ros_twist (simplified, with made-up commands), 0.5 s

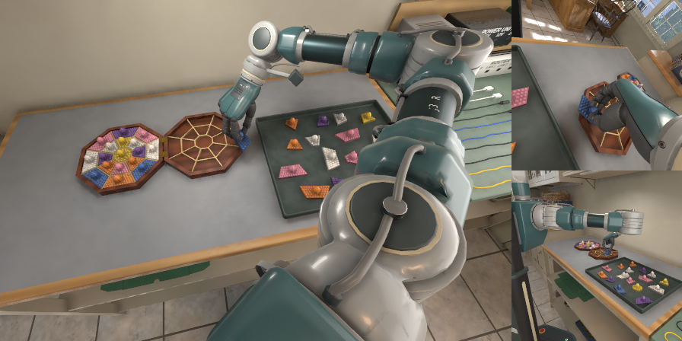R 418 -327 882, 0 3 -100, 2 100 3, 8, tips 15 36 123, 24 60 125, 5 59 125, -10 43 56, -22 41 51. Base. Head -46 57. Camera 100 -56 1344, 37 -39 -84, -72 -69 0

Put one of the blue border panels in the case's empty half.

twist: {linear: {x: 0.084, y: 0.144, z: -0.002}, angular: {x: 0.43, y: 0.02, z: 0.46}}
gripper: {position: 0.000}
thumb: {thumb_x: 0.000, thumb_y: 0.000, thumb_z: 0.000}
index: {index_x: 0.000, index_y: 0.000, index_z: 0.000}
middle: {middle_x: 0.000, middle_y: 0.000, middle_z: 0.000}
ring: {ring_x: 0.000, ring_y: 0.000, ring_z: 0.000}
little: {little_x: 0.000, little_y: 0.000, little_z: 0.000}
cmd_vel: {linear: {x: 0.000, y: 0.000}, angular: {z: 0.000}}
head: {pan: 0.00, tilt: 0.00}
